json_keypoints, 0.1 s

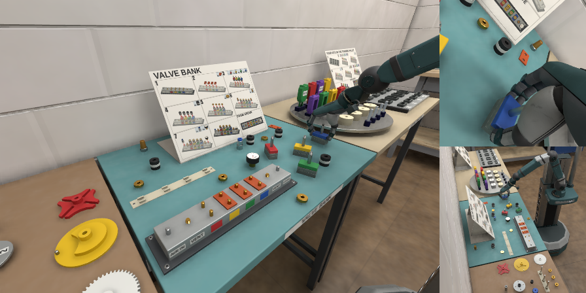R 66 -557 34, -8 0 -100, 11 -99 -1, 47, tips 15 14 124, 21 76 126, 4 76 125. Base. Camera 746 -176 360, -47 -74 -47, -84 54 -2
{"arm": {"points": [76.6, -556.4, 153.6, 62.8, -523.5, 34.2, 69.9, -590.2, 33.8], "thumb": [15.5, 13.7, 124.2], "index": [21.4, 75.7, 125.5], "middle": [4.1, 76.0, 125.3]}, "base": [0.0, 0.0, 0.000]}

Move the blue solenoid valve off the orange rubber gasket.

{"arm": {"points": [76.3, -556.5, 150.1, 63.6, -530.8, 30.7, 69.2, -583.0, 30.4], "thumb": [16.2, 27.6, 122.4], "index": [21.1, 67.1, 124.3], "middle": [4.2, 70.4, 124.1]}}
